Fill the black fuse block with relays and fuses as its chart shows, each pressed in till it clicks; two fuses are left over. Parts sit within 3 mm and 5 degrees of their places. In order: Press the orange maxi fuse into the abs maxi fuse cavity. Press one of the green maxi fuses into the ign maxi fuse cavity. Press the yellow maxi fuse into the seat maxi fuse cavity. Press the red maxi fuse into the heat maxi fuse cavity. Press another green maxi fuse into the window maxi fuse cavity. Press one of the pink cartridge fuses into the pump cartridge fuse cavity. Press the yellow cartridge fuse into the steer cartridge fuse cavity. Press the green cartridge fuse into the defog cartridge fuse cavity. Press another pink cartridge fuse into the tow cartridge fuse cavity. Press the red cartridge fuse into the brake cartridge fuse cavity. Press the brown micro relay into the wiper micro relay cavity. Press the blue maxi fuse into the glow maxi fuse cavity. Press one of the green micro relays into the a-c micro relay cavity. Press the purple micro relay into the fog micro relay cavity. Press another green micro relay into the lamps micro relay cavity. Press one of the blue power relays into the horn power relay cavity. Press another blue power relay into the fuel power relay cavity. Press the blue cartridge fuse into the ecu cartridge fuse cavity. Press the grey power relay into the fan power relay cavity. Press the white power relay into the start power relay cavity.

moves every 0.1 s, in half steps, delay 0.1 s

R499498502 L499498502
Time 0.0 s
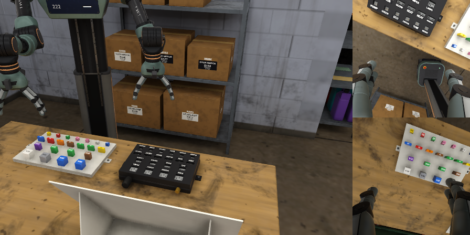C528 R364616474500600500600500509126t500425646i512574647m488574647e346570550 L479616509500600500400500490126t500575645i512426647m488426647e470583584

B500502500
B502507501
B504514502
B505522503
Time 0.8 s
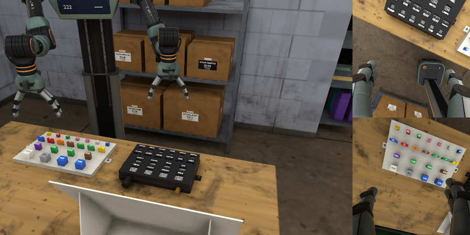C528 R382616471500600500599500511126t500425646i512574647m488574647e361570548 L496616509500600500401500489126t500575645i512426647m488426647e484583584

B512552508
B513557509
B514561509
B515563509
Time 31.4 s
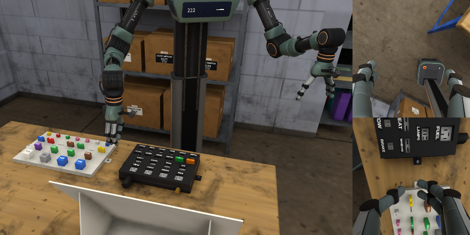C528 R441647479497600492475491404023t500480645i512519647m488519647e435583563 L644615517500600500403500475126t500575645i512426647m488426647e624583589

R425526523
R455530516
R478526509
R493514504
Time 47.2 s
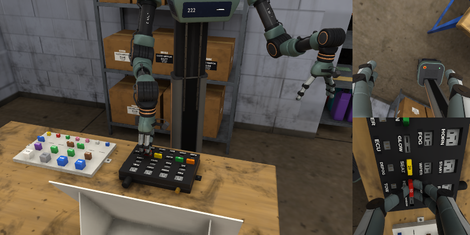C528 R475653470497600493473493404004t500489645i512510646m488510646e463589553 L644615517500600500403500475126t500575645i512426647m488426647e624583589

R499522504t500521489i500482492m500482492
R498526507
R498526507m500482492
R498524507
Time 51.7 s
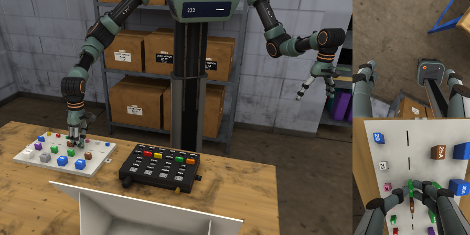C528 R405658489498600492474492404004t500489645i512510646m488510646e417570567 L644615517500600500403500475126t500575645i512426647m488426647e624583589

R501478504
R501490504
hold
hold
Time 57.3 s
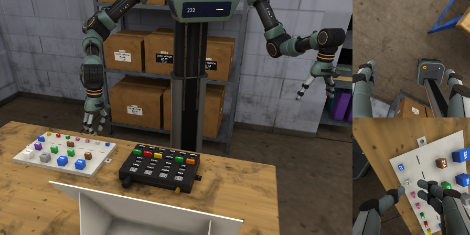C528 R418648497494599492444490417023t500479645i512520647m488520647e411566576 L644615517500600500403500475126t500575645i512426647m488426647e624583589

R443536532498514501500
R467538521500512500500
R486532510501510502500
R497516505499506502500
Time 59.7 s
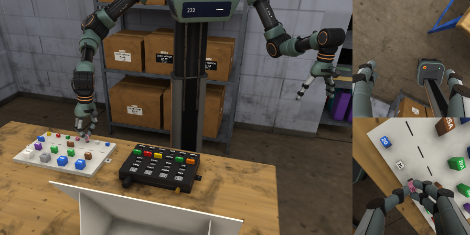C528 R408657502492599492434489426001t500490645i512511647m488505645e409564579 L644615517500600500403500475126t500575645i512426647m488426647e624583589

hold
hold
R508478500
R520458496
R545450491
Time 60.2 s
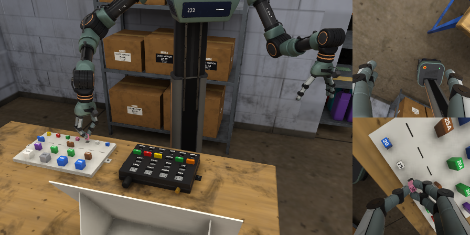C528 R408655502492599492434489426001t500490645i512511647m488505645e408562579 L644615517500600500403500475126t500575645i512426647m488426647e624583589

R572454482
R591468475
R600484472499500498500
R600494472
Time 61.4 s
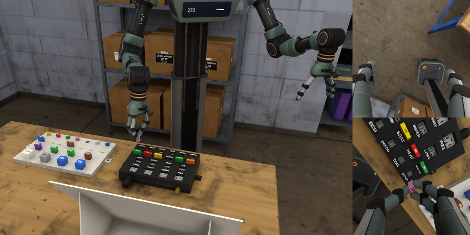C528 R467646485494599492434490426001t500490645i512511647m488505645e451591567 L644615517500600500403500475126t500575645i512426647m488426647e624583589

R600500472
R598500472
R598498472
R600498472499500498500
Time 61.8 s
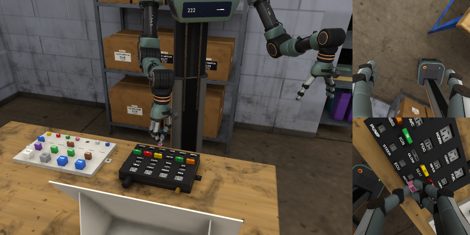C528 R489646478495599491434490425001t500490645i512511647m488505645e473593561 L644615517500600500403500475126t500575645i512426647m488426647e624583589

R598500472
R587508476
R576516481i500489495
R548522487
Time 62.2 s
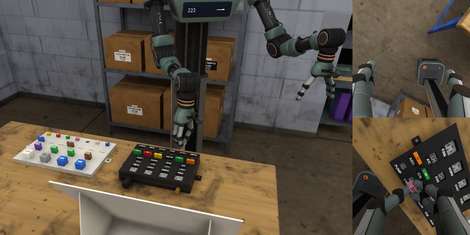C528 R510647472495599491434490425001t500490645i512511647m488505645e490588554 L644616517500600500403500475126t500575645i512426647m488426647e624583589

R524522495t500508496i500488495m500497499
R506514500t500510496i500487495m500496499
Rt500507498i500489496m500499500
hold
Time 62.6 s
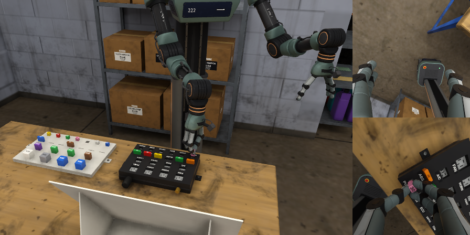C528 R518651470495599491434490425001t500490645i512511647m488504645e495585551 L644616517500600500403500475126t500575645i512426647m488426647e624583589

Rt500507497
hold
hold
R496498501
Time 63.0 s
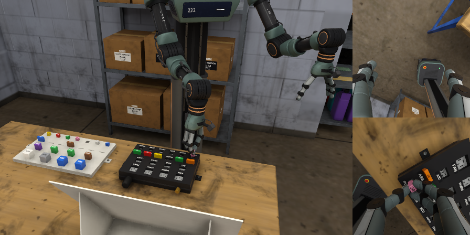C528 R518651470495599491434490425001t500489645i512511647m488505646e495585551 L644616517500600500403500475126t500575645i512426647m488426647e624583589

hold
R496498501
hold
hold
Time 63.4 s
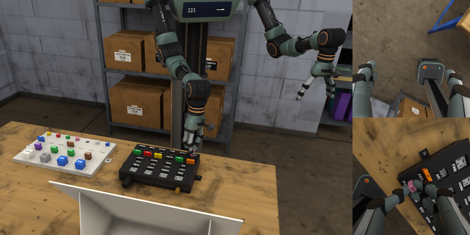C528 R517651470495599491434490425001t500489645i512511647m488505646e495585551 L644616517500600500403500475126t500575645i512426647m488426647e624583589

hold
R498498501500504500500
R500500500500508500500
R499504502
R497506503
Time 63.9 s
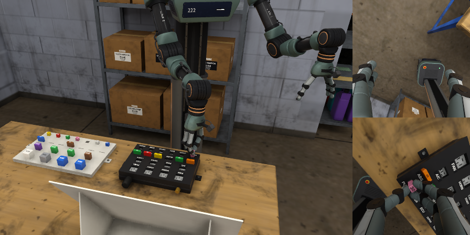C528 R518652470495599491432490428001t500489645i512511647m488505646e495585550 L644616517500600500403500475126t500575645i512426647m488426647e624583589

R497506503
R499504502
hold
hold
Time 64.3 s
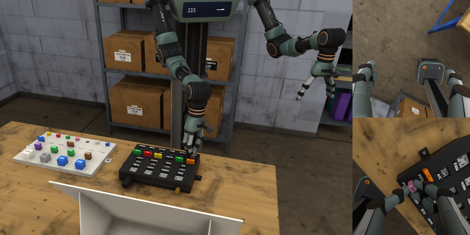C528 R517653470495599491432490428001t500489645i512511647m488505646e495585550 L644616517500600500403500475126t500575645i512426647m488426647e624583589

hold
R499500502t500512494i500485493m500494497
Rt500520489i500479489m500489494
R498500501t500521489i500478489m500488494
R498500501
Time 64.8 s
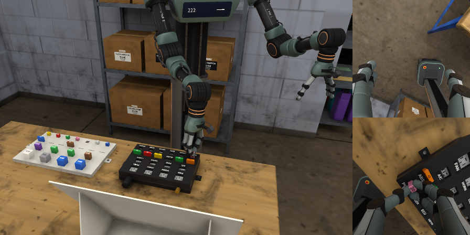C528 R517654470495599491432490428000t500491644i512511647m488503645e495585550 L644616517500600500403500475126t500575645i512426647m488426647e624583589

R499502502i500477488m500491496
hold
R499502502m500493497
R497504503
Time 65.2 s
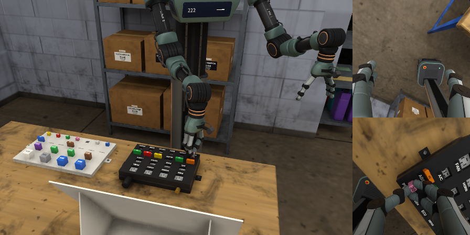C528 R518654470495599491432490428000t500491644i512511647m488501644e495585550 L644616517500600500403500475126t500575645i512426647m488426647e624583589

R495508506
R495516506t500522487i500474486m500492496
R493522506t500525485i500472485m500490495
R492526509t500526484i500469483m500488494
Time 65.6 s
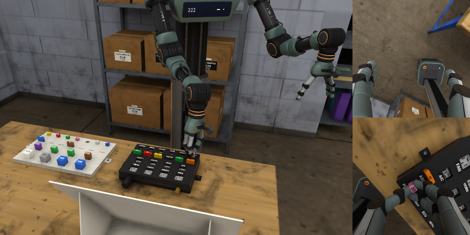C528 R518655470495599490432490428000t500492644i512511647m488500644e495585550 L644615517500600500403500475126t500575645i512426647m488426647e624583589

Ri500468482m500489494
Rt500525484i500472486m500485490
hold
hold
R492510507t500519489i500478490m500490494
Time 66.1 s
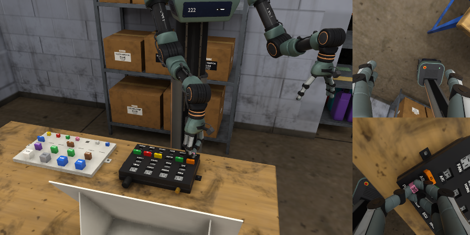C528 R518656470496599489432489428000t500494642i512512647m488498642e495585550 L644616517500600500403500475126t500575645i512426647m488426647e624583589

R493498504t500507497i500492497m500497498
R494496502t500499500i500499500m500501500
R492492502t500498500i500501500m500502500
R487478506t500497500i500502500m500504501
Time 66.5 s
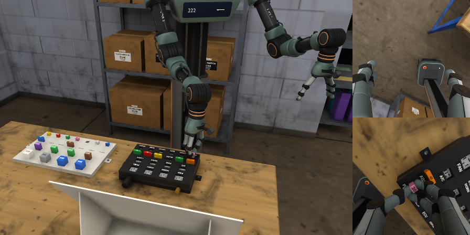C528 R518655470495599491432490428000t500491643i512514648m488499642e495585550 L644616516500600500403500475126t500575645i512426647m488426647e624583589

R478464509t500497499i500503499m500505500
R452464514t500491501i500507499m500515502
R423474523t500491502i500506499m500516503
R404484529i500503500m500513503
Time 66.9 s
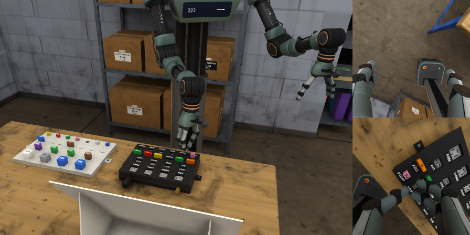C528 R510649472495599491432490428012t500485643i512518647m488509644e492587553 L644616517500600500403500475126t500575645i512426647m488426647e624583589

R397492531t500496501m500508502
R395496532t500498501
R393498532502498501500
R399500531
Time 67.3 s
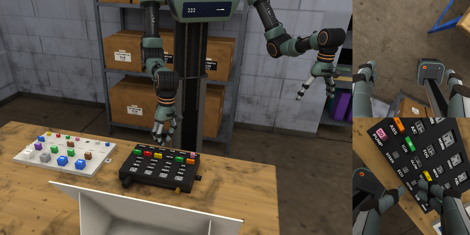C528 R488647479495599491432490428023t500479645i512520647m488519646e474593561 L644615517500600500403500475126t500575645i512426647m488426647e624583589

R399500531
R397498531
R396498529
R397498531501498502500
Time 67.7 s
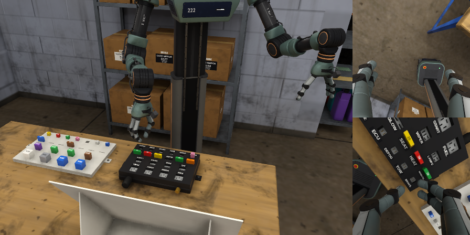C528 R465647485495600492432490427023t500479645i512520647m488519646e453592567 L644615517500600500403500475126t500575645i512426647m488426647e624583589

R393498532
R397498531
R399498531
R399498533
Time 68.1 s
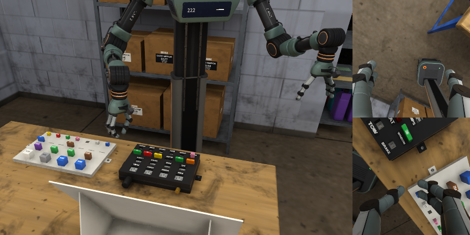C528 R442647491494599492433490426023t500479645i512520647m488519646e430582573 L644615517500600500403500475126t500575645i512426647m488426647e624583589

R399498533501498502500
R397498531
R397498531
R397498533
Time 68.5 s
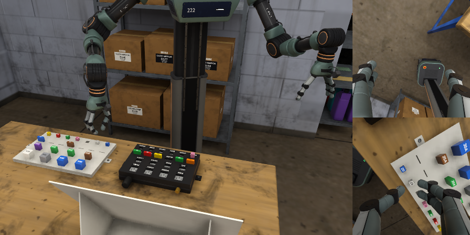C528 R420647498493599492434489426023t500479645i512520647m488519646e411566577 L644615517500600500403500475126t500575645i512426647m488426647e624583589

R399498533
R397498531500498500500
R401496532
R397496533499498502500
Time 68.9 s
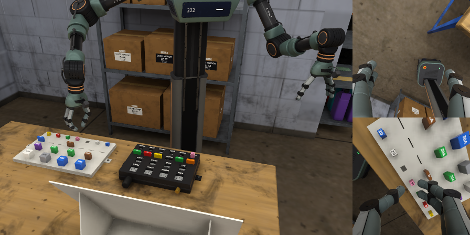C528 R397647504493599492434490425023t500479645i512520647m488519646e400548576 L644615517500600500403500475126t500575645i512426647m488426647e624583589

R397498533
R399500533
R401504532
R412520527
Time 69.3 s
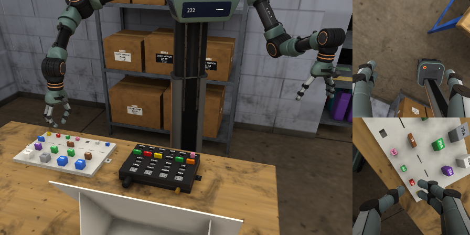C528 R374647511492599491435489425023t500479645i512520647m488519646e397538575 L644615517500600500403500475126t500575645i512426647m488426647e624583589

R434538522
R463542515
R486534508
R499518504
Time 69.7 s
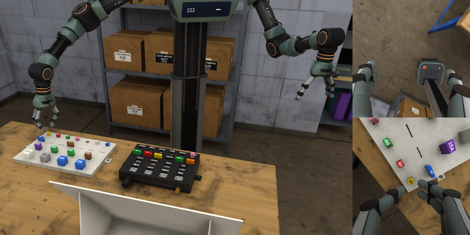C528 R362655515493599491435489425023t500479645i512520647m488519646e402552575 L644615517500600500403500475126t500575645i512426647m488426647e624583589

hold
hold
hold
R501498502
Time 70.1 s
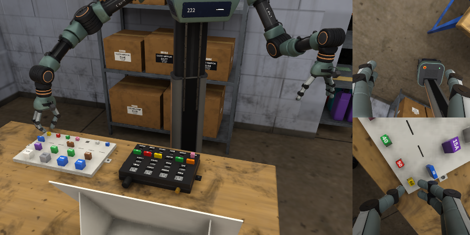C528 R362657515493599492435489425023t500479645i512520647m488519646e404555575 L644615517500600500403500475126t500575645i512426647m488426647e624583589

hold
R501506502t500505500i500495500m500496500
R502520501
R504524501t500505500i500494500m500496500
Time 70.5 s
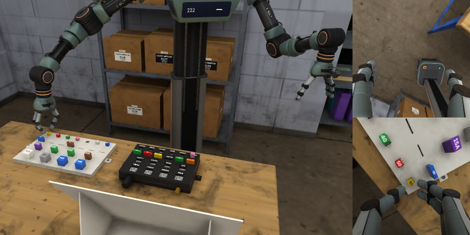C528 R361658515493599491435489425019t500482645i512518647m488518646e405556574 L644615517500600500403500475126t500575645i512426647m488426647e624583589

R502516501t500505500i500494500m500496500
R501506504t500505500i500494500m500496500
Rt500505500i500494500m500496500
Rt500502500i500499499m500496500
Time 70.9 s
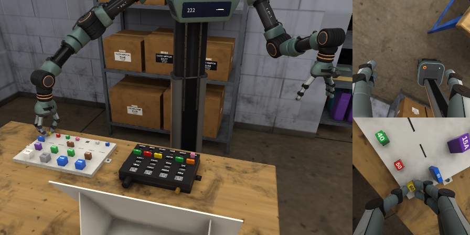C528 R362662515493599492435489425008t500487646i512512647m488513646e408560572 L644615517500600500403500475126t500575645i512426647m488426647e624583589

Rt500499500i500499499m500496500
Rm500496500
Rm500495500
R501494502m500495500
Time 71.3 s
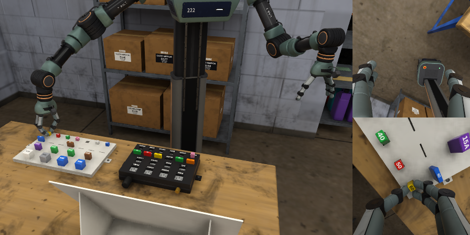C528 R362662515492599492435489425006t500487645i512512647m488509646e408560572 L644615517500600500403500475126t500575645i512426647m488426647e624583589

R501488502t500503499i500497499m500499499
R501478502t500508497i500494498m500498498
R501468502t500512495i500491496m500495497
R501472504i500490496
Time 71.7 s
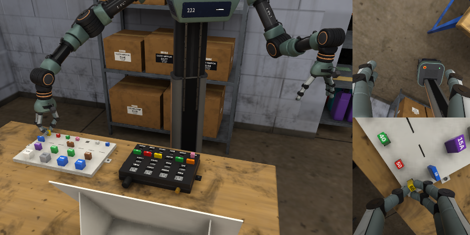C528 R362659515492599492435489425002t500490645i512512647m488505645e406558573 L644615517500600500403500475126t500575645i512426647m488426647e624583589

Ri500489495m500495498
R502494501i500487495m500497499
hold
Ri500488495
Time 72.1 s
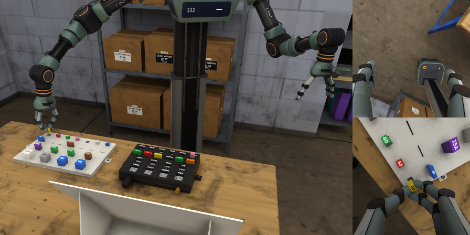C528 R362656515492599492435489425000t500491644i512512647m488501644e404554575 L644615517500600500403500475126t500575645i512426647m488426647e624583589

hold
hold
R503496503
hold
R503496503
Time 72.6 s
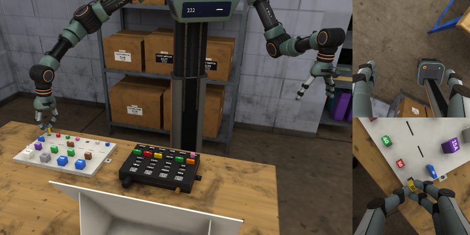C528 R362656515492599492435489425000t500491644i512512647m488501644e404554575 L644615517500600500403500475126t500575645i512426647m488426647e624583589

hold
hold
R508478500
R520458496
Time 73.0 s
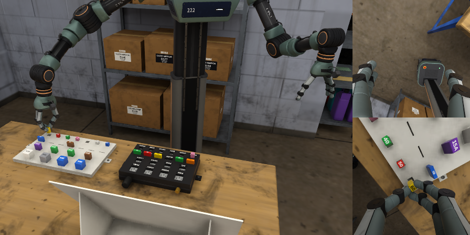C528 R362656515493599491435489425000t500491644i512512647m488501644e403554575 L644615517500600500403500475126t500575645i512426647m488426647e624583589

R547448488
R574452482500502500500
R596468477
R607484474501502498500
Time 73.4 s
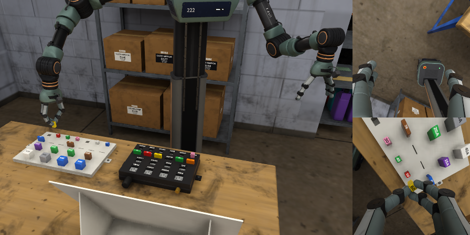C528 R374646511492599492435488425000t500491644i512512647m488501644e397538575 L644615517500600500403500475126t500575645i512426647m488426647e624583589

R607494474
R605498473499504498500
R603498473
R605496473500502500500
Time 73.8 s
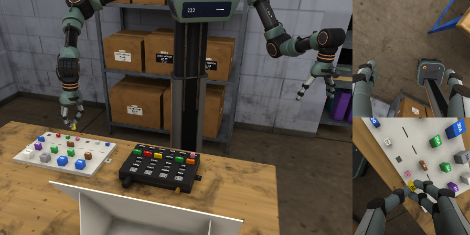C528 R397646505492599492433489426000t500491644i512512647m488501644e398539574 L644615516500600500403500475126t500575645i512426647m488426647e624583589

R602496471500502500500
R602498471
R602498471500502500500
R602498471500502500500
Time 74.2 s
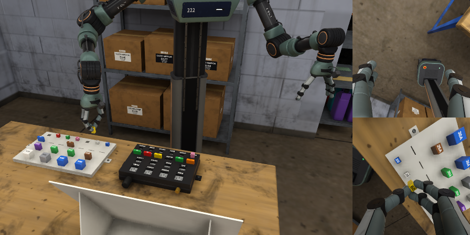C528 R419645498492599492432489427000t500491644i512512647m488501644e406559577 L644615517500600500403500475126t500575645i512426647m488426647e624583589

R605498473500502500500
R601498474500504500500
R605498473
R605498473500502500500
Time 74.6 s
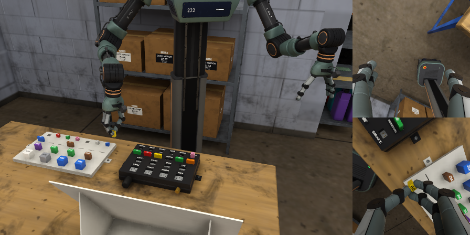C528 R442645492492599493430490429000t500491644i512512647m488501644e424578574 L644615517500600500403500475126t500575645i512426647m488426647e624583589

R605498473500502500500
R601498474500502500500t500507497i500487495
R601498474500502500500
R602498471500502500500
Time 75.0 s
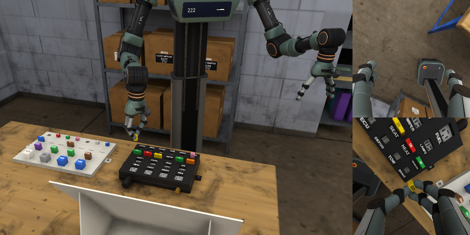C528 R464645485492599493429490430000t500491644i512512647m488501644e447590568 L644615517500600500403500475126t500575645i512426647m488426647e624583589

R600500472500502500500
R602500471498502501500
R603498473
R597500475
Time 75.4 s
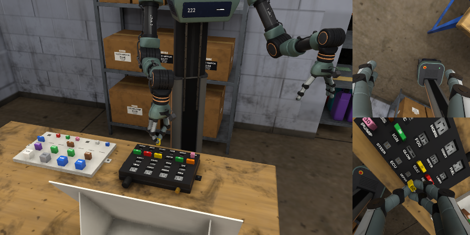C528 R487646479492599493428489431000t500491644i512512647m488501644e471593561 L644615517500600500403500475126t500575645i512426647m488426647e624583589

R591508475
R575518479
R548524487
R524524495
